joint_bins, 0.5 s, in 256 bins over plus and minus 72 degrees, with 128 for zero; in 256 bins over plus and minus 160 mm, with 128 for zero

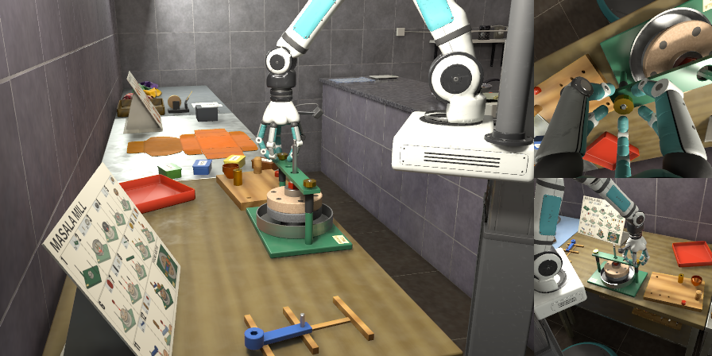R joints -5 18 124 0 38 -44, 486 38 1022, 0 0 -100, 65 76 0, 50, tips 0 -33 146, 31 -9 146, 19 28 146, -19 26 146, -31 -10 146. Torso joints 777. Base. Camera 12 1288 1375, 37 -88 -30, -93 -38 -1

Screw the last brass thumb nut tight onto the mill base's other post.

128 128 128 129 128 141 37 128 139 128 117 131 127 127 129 128 131 123 128 138 132 128 128 128 128 128
